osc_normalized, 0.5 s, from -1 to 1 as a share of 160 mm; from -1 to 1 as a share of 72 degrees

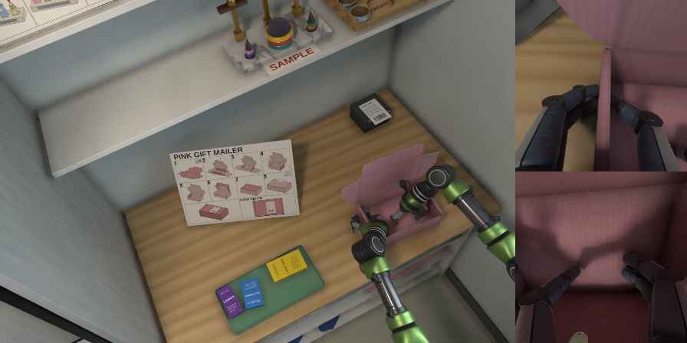R 661 -69 22, 2 5 -100, -7 -100 -5, 59, tips 0 -39 146, 12 38 147, -12 37 147. L 730 68 27, 73 -7 -68, -11 -99 -2, 5, tips 0 12 144, 12 -10 145, -12 -10 145. Base. Camera 181 512 1411, 55 -13 -83, -42 -90 -14

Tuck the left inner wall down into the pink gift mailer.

[-0.048, -0.015, 0.491, 0.000, 0.000, 0.000, 0.04, 0.000, 0.010, 0.000, 0.000, -0.014, -0.006, 0.000, -0.010, -0.010, 0.032, 0.031, 0.074, -0.001, -0.003, 0.004, 1.00, 0.000, -0.069, -0.044, 0.000, 0.059, -0.027, 0.000, 0.060, -0.028, 0.000, 0.000, 0.000]
